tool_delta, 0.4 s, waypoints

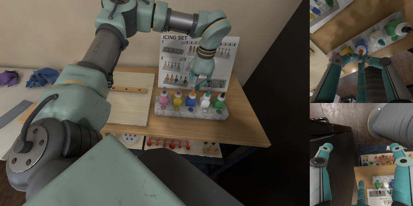R 394 277 -10, 0 100 0, -76 0 65, 142, tips 0 -82 147, 71 41 147, -71 41 147. L 181 378 429, 0 100 0, 99 0 -10, 7, tips 0 10 145, 13 -7 146, -9 -5 145. Base. Head 41 49. Camera 1399, 0 75 66, 100 0 0

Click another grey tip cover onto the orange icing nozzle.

R500500500 L499501513500500500512t500479487i471517477m528513478 B500500500 E499500
